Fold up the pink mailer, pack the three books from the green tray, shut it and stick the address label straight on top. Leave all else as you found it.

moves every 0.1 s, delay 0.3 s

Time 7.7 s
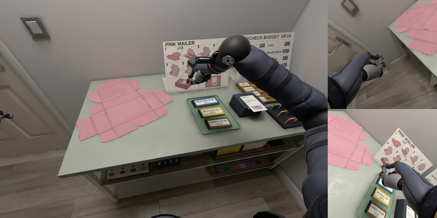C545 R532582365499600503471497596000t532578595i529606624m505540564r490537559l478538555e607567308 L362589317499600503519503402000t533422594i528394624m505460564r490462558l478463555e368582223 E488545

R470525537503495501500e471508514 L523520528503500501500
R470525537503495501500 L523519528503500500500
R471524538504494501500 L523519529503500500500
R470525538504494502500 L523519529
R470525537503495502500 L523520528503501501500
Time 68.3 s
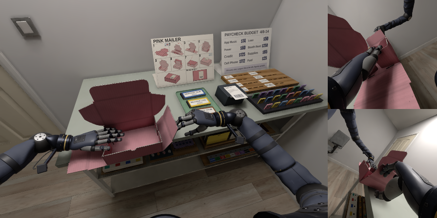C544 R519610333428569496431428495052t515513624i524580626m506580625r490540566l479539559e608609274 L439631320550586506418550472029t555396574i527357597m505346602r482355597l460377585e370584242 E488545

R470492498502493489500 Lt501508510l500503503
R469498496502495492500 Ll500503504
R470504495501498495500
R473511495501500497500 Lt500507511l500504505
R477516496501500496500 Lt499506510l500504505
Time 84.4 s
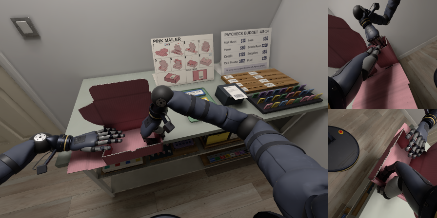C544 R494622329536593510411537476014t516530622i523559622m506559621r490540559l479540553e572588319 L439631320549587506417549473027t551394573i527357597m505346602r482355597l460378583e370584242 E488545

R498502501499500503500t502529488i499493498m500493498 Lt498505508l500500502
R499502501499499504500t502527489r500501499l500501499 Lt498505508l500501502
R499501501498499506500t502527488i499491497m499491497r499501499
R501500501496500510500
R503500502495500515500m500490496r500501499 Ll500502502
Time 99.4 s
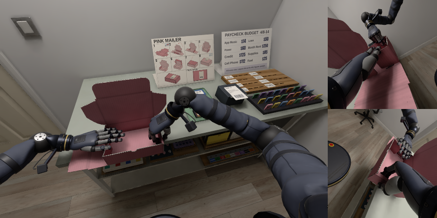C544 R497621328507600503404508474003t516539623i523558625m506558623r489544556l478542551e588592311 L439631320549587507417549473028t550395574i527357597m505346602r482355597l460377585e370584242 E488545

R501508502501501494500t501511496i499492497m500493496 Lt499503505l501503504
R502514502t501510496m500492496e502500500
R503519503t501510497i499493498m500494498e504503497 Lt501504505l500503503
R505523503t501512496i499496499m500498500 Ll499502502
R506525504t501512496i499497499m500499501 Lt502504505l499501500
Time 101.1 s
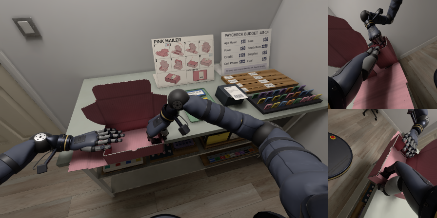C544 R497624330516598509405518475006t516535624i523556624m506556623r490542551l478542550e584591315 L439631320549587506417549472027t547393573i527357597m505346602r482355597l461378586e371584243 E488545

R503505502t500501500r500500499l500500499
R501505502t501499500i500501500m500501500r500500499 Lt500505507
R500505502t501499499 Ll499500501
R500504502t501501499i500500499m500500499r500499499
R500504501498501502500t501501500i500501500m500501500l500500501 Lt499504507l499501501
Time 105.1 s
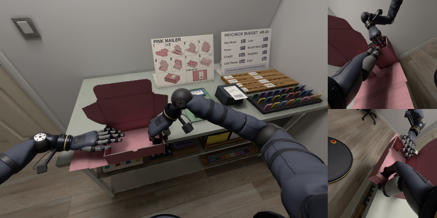C544 R498623329513599505404513474003t516536623i523555623m506554622r489548563l478542551e586592313 L439631320549587506417549472027t548394574i527357597m505346602r482355597l460377585e370584242 E488545

R505522504
Ll501503503
Ll501504504
Lt502504505
R505521504 Ll500501501
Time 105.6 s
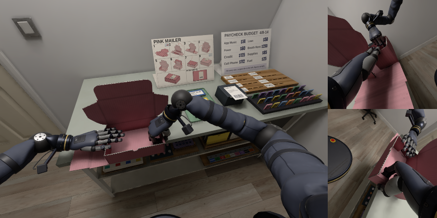C544 R497625329512599506404513474003t516535623i522553622m505553620r489548562l478542550e586592313 L439631321549587507417549473027t547394575i527357597m505346602r482355597l460376584e370584243 E488545

R505520504 Lt503504505
R505513502496503501500
R505506501496504501500t502524491i499495498m500495499
R505503500t501508497i500498499m500498499r500499500
R504500500497503503500t501499500i500501500m500500499r500500499
R503500501t501498500i500502500m500502499r500500499
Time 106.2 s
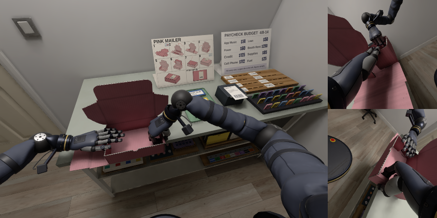C544 R498624329513599506404514474003t516535623i522553622m505553621r489548562l478542550e586592313 L439631320549587507417549473027t548394574i527357597m505346602r482355597l461377585e370584242 E488545

R503499503499502503500t500498500
R503494503498501505500r500499499 Lt501504507
R504488503498501508500 Ll499501502
R504485503498501509500m500499500
R504487503498501506500t500505499i501505502m501506504r501491502l501497509 Lt500505507l499501502
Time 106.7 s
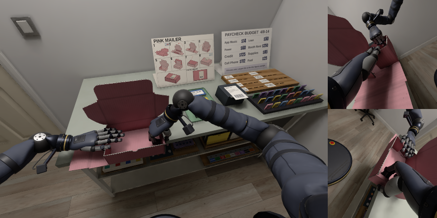C544 R498623327511599503404511476009t516532623i522556623m505556621r489549563l478542551e588592311 L439631320549587506417549472027t548394573i527357597m505346602r482355597l461377585e370584241 E488545

R502494503499501501500t501520494i500499500m501500501r501492501l501497507
R502501503501502497500t503533488i499491497m501492497r501495498l500499503 Lt501505507l500504505
R502504503501502497500t504536485i498486494m500486493l500500498 L499515499t501504506l500505505
R501503503t504536485i499487495r500498495 L499513498
R500502503t504535484i499492497m499493496r500498495l501501498 L499511498l500503503
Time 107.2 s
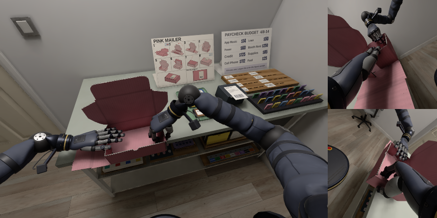C544 R498618327502600500403502476017t516528624i523560624m505560624r489546567l479540555e590591310 L439631320549587507417549473027t549394574i527357597m505346602r482355597l460376584e370584241 E488545

R500501503500502501500i500496499m499496499r500498495l501501498 L500510499l500499499
Rr500498495l500501498 Lt501504506
Rr500498495l500500498 L500510499t502504506l500499498
Rr500499495l500501498 Ll500499499
R499500501 Lt504505505
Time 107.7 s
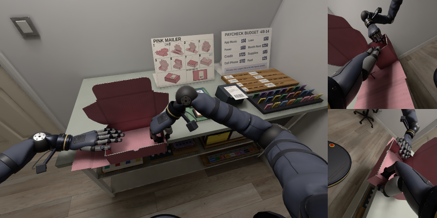C544 R499620327509600502403509476004t516533624i522552622m505552620r489547566l479540554e588591311 L439631319549587506417548472028t549394575i527357597m505346602r482355597l460379587e370584241 E488545

Rl500501499 Lt501504505
Rm500496497 Lt502505505
Lt504505505l501501501
R499502501 Lt503504505
R499506502m500496498l500501499
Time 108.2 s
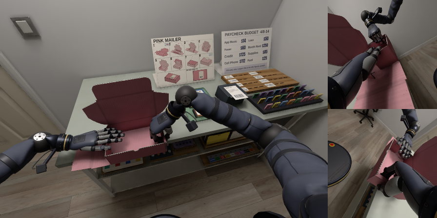C544 R499620327509600502403509476004t516533624i523552622m505552621r489548564l479541552e588591311 L439631319549587506417548472028t550395575i527357597m505346602r482355597l460376584e370584241 E488545

R500510502499501503500
R499512501499501504500 L499509499t502504504
R499513500499501504500 L499508499t503504504l499501501
R499516501499501504500 L499508499t502503504
R499519501t504533485i499495498 L499508500t502502503
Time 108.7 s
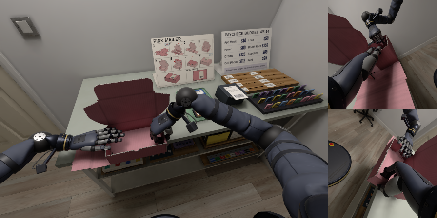C544 R499622328508600502403508476003t516533624i523552622m505552620r489548564l479542551e589592310 L439631319549587506417548472028t551395575i527357597m505346602r482355597l461377585e370584241 E488545

R499522501 Lt501502503
R500523502 Lt503502502
R500521501 Ll500501502
R500521501 Lt504503501
hold
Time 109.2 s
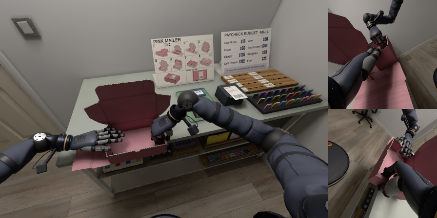C544 R499624329504600504403505476003t516532624i522550621m505550619r489549562l478542550e590593309 L439631320548588506417548472029t551396576i527357597m505346602r482355597l460377584e370584242 E488545

Lt505503501
Ll501503503
hold
hold
Lt503502501
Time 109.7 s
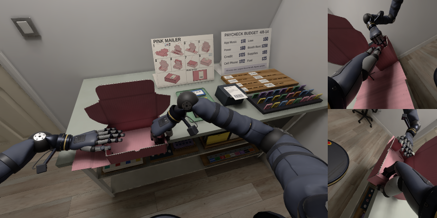C544 R498624329505600505403506476003t517532624i522550621m505550619r489548562l478543549e590593309 L439631320548588507416548473029t550396575i527357597m505346602r482355597l460376584e370584242 E488545

R500518500l500499502 Ll499500500
R500516500 Lt502501501
R500513500 L501502500498501500500
R500509500 L506485500496503500500t503502502
R500507500 L511467500495504500500t500500501e497486509
Rt502531486i499493497 L513456500t500499500e496483508
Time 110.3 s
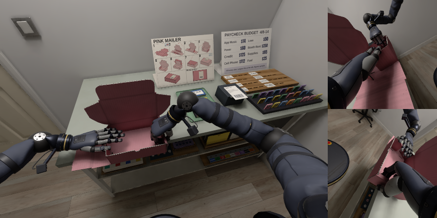C544 R499624329505600505403506476003t517532624i522550621m505550619r489548562l478542549e590593309 L439631320548588506417548472028t551395574i527357597m505346602r482355597l460377585e370584242 E488545

Ri498489495m500495498r501499499 L515455499499501500500t502499499l500499499e495483504
Rt499528487 L518456499e497486506
L517463501e499489508
L510480501t501500500
L504494501
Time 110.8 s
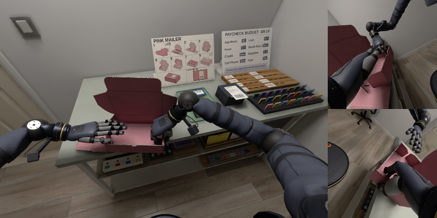C544 R499624328504600502403504477003t519536623i523555623m505552620r489547561l478542551e591593308 L445614318548588500415546473029t554396575i527357597m505346602r482355597l460378586e368577244 E488545

hold
Lt501500500
Lt499500500
Lt500500499
L500501499t497499500
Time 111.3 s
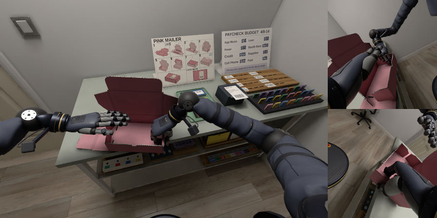C544 R499624328503600502403504477003t519535623i522555623m505551620r490547561l478542551e591594308 L450603318548588500415546473029t556396575i527357597m505346602r482355597l460377585e368574246 E488545

L500500499t498499500
Lt498499500
Rt498528487r500499499 Lt501500500
hold
hold
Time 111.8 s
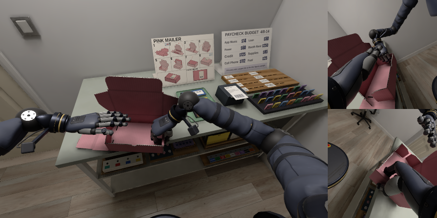C544 R499624328503600502403503477003t519535623i522555623m505551620r490547561l478542551e591594308 L450603318548588500415546473029t555396574i527357597m505346602r482355597l460377585e368574246 E488545

Lt502501501i500501502
L501501500t517516509i499508509m500506505r500507507l501501501
Lt522544528i498520519m501520516r502542523l502515511
Rt497528487r500499499 Lt504572543i498528522m502529519r505587509l510557517
Lt462589541i498527517m502538516r507593465l517579489
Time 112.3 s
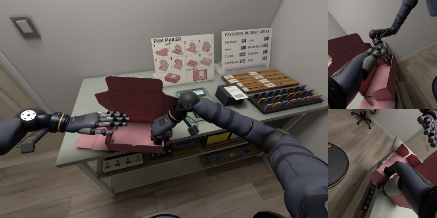C544 R499624328503600502403503477003t519535623i522555623m505551620r490546560l478542551e591594308 L450603318548588500415546473029t556396574i527357597m505346602r482355597l460377585e368574246 E488545

Lt440576523m501528509r506558446l515562463
Lt456545506i499509504
Lt475520497m500505501l505503482
Lt492507498i500502501l502501494
Lt495498500i500506502m500503500l501500496
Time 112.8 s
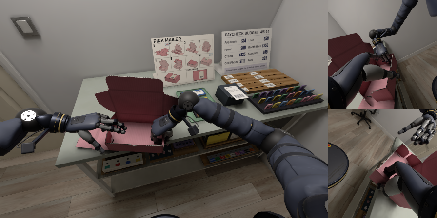C544 R499624328503600502403503477003t518535623i522555623m505551620r490546560l478542551e591594308 L450604318548588500415546473079t553480624i524388622m506384624r489455591l469451592e368574246 E488545

Rt496528487r500499499 L503499506500500503500t498488501i500515502m500511500
L507498512500501508500t499485501i500513501m500512500
L509498515500501511500t499488500i500510499m500512500
L510498516500501512500t500490500i500508499m500512500
L510498516500501512500t500495500i500511500m500512500
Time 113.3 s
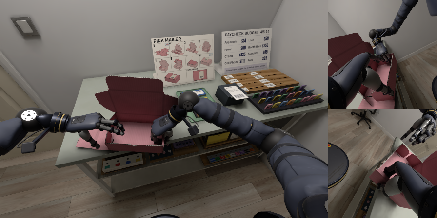C544 R499624328503600502403504477003t518535623i522555623m505551620r490546560l478542551e591594308 L450603319547588500415545473092t516506624i524401626m506397625r490460566l479461560e368574247 E488545

L509498515500501512500t500494500i500506500m500510500
Rt495527488 L509498515501501512500i500505500m500505500
L510498515501501511500m500503500
L510498515500501511500t500500499i500501500
L510499515500501512500t500494499i500504500m500505499r500500499l500500499
